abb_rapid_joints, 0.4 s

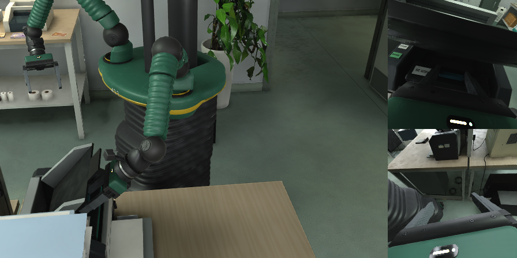R joints 49 30 3 122 46 64 27, 376 -279 219, 25 70 -67, 95 -31 3, 110. L joints 46 52 4 79 60 56 62, 605 445 213, 63 -44 -64, -58 -81 0, 70. Torso joints 647. Base. Camera 1030 1382 1086, -56 -63 -54, -75 66 1
T_ROB_R: MoveAbsJ [49.2,29.6,2.6,121.8,45.9,64.0,26.8], vmax, fine, tool0;
T_ROB_R: g_MoveTo 110.0;
T_ROB_L: MoveAbsJ [46.2,52.4,3.9,78.6,59.8,56.3,61.8], vmax, fine, tool0;
T_ROB_L: g_MoveTo 69.7;
Set_torso [646.8];
Set_base [0.0,0.0,0.0];

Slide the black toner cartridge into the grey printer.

T_ROB_R: MoveAbsJ [49.3,29.6,2.6,121.8,45.8,64.1,26.7], vmax, fine, tool0;
T_ROB_L: MoveAbsJ [45.7,57.8,5.1,77.2,61.5,53.0,58.5], vmax, fine, tool0;
T_ROB_L: g_MoveTo 59.7;
Set_base [-0.1,0.1,0.0];
